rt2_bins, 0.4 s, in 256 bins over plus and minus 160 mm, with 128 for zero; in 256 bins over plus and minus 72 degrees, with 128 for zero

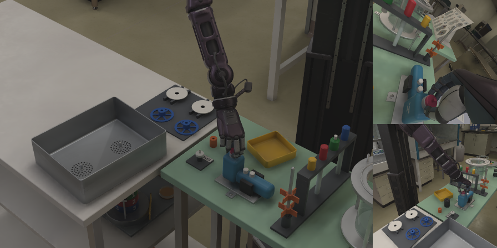R 456 -229 107, 0 0 -100, 82 57 0, 18, tips 13 23 104, 20 54 105, 5 54 105, -8 33 53, -18 33 48. Base. Camera 1679 63 1164, -75 -26 -61, -32 95 -1

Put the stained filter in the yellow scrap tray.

0 128 128 132 128 128 128 246 127 129 128 128 128 128 128 128 128 128 128 125 128 128 125 128 128 128
